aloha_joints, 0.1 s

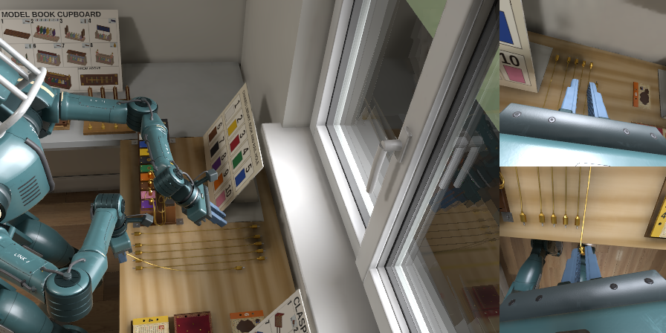R joints 99 35 -106 126 -94 75 -116, 343 -90 92, 6 4 -100, 45 -89 -1, 10. L joints 82 11 -84 84 40 -87 -98, 602 9 153, 67 10 -74, 16 -99 1, 17. Torso joints 296. Base. Camera 591 -1016 1349, 5 72 -69, 100 1 8
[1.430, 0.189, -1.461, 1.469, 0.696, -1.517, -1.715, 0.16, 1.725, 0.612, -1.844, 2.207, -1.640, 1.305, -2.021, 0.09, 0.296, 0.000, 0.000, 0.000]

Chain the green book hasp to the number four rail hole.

[1.386, 0.029, -1.509, 1.306, 0.617, -1.468, -1.665, 0.16, 1.741, 0.646, -1.843, 2.301, -1.738, 1.283, -1.968, 0.00, 0.296, 0.000, 0.000, 0.000]
